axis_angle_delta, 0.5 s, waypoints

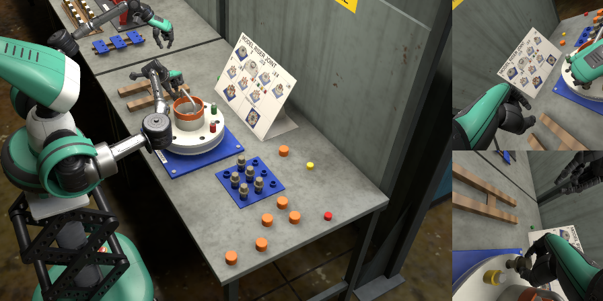R 549 186 998, 25 -19 -95, 63 78 1, 10, tips 16 30 124, 16 65 125, 6 45 63, -10 43 56, -22 42 51. L 589 364 1116, 1 0 -100, -89 45 0, 5, tips 15 -33 124, 15 -61 125, 7 -43 74, -10 -40 66, -22 -39 60. Base. Camera -23 -1310 2220, 34 63 -70, 88 -48 -1

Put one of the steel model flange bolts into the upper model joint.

right position: 0.0 -0.1 0.0; rotation: -0.12 -0.77 -0.63 0.4; gripper: 0.0; thumb: 0.1 1.5 -0.4; index: 0.2 -1.6 -0.5; middle: 0.0 0.0 0.0; ring: 0.0 0.0 0.0; little: 0.0 0.0 0.0
left position: 0.0 0.0 0.1; rotation: -0.31 0.58 -0.75 0.7; gripper: 0.5; thumb: -0.1 0.1 0.0; index: 0.0 0.0 0.0; middle: 0.0 0.0 0.0; ring: 0.0 0.0 0.0; little: 0.0 0.0 -0.1
base: -0.1 0.0 0.0
